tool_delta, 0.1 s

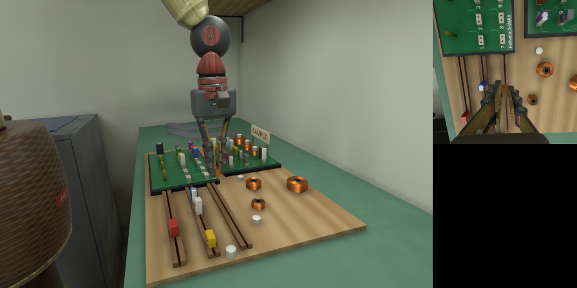R -9 222 511, 0 100 -1, 96 0 28, 11. Camera 325, -1 31 95, 100 4 0

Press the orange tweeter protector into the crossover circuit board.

R556500499500501500489
